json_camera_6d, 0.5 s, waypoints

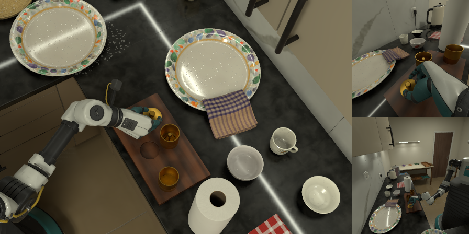R -74 -7 1490, 36 -21 91, 81 55 -19, 21, tips 15 22 124, 15 72 126, 6 44 74, -10 40 66, -22 39 59. Camera 1404, 6 -41 -91
{"arm": {"position": [-0.074, -0.007, 1.490], "rotation": [0.463, -0.807, -0.367, 0.811, 0.553, -0.193], "gripper": 0.021, "thumb": [0.015, 0.022, 0.124], "index": [0.015, 0.072, 0.126], "middle": [0.006, 0.044, 0.074], "ring": [-0.010, 0.040, 0.066], "little": [-0.022, 0.039, 0.059]}}

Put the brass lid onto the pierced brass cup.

{"arm": {"position": [-0.074, -0.007, 1.490], "rotation": [0.463, -0.807, -0.367, 0.811, 0.553, -0.193], "gripper": 0.007, "thumb": [0.015, 0.030, 0.124], "index": [0.016, 0.060, 0.126], "middle": [0.006, 0.044, 0.074], "ring": [-0.010, 0.041, 0.065], "little": [-0.022, 0.039, 0.059]}}
